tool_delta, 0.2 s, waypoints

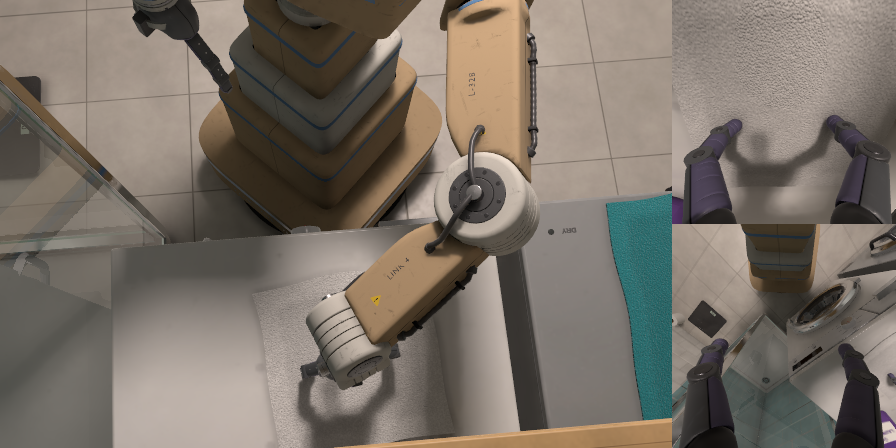R -204 867 450, 0 100 0, 76 0 -65, 126, tips 0 -74 146, 0 74 147. L 19 1066 50, 0 100 0, 98 0 22, 100, tips 0 59 146, 0 -58 147. Camera 1935, 0 97 24, 100 0 0

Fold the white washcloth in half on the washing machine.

R500500500500500500500 L514478501500500492501t500499500i500500500
